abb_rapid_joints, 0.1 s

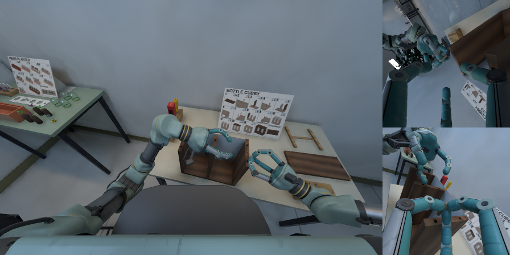R joints 51 86 -112 133 57 49 52, 342 -230 288, 70 72 0, 72 -70 0, 6, tips 0 -12 132, 9 5 132, -9 6 132. L joints 30 6 -33 117 -134 98 117, 358 -130 311, -16 -91 -37, 7 36 -93, 60, tips 0 38 147, 33 -19 147, -33 -19 147. Torso joints 436. Base. Head 0 49. Camera 102 -3 729, 66 0 -75, 0 -100 0
T_ROB_R: MoveAbsJ [50.7,85.8,-111.6,132.8,56.7,49.1,52.2], vmax, fine, tool0;
T_ROB_R: g_MoveTo 6.3;
T_ROB_R: Set_thumb [0.0,-11.9,131.9];
T_ROB_R: Set_index [9.4,5.3,132.0];
T_ROB_R: Set_middle [-9.1,5.7,132.2];
T_ROB_L: MoveAbsJ [30.0,5.9,-32.7,116.9,-133.6,98.3,117.0], vmax, fine, tool0;
T_ROB_L: g_MoveTo 59.7;
T_ROB_L: Set_thumb [0.0,38.2,146.6];
T_ROB_L: Set_index [32.8,-19.0,146.6];
T_ROB_L: Set_middle [-32.5,-18.7,146.8];
Set_torso [436.2];
Set_base [0.0,0.0,0.0];
Set_head [0.1,48.8];

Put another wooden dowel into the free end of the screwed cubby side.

T_ROB_R: MoveAbsJ [50.4,85.2,-111.6,132.2,56.8,49.4,50.5], vmax, fine, tool0;
T_ROB_R: g_MoveTo 0.0;
T_ROB_R: Set_thumb [0.0,-7.8,129.9];
T_ROB_R: Set_index [7.4,1.4,129.2];
T_ROB_R: Set_middle [-7.5,2.7,130.1];
T_ROB_L: Set_thumb [0.0,38.2,146.5];
T_ROB_L: Set_index [32.6,-19.1,146.5];
T_ROB_L: Set_middle [-32.6,-18.9,146.7];
Set_base [0.0,-0.1,0.0];
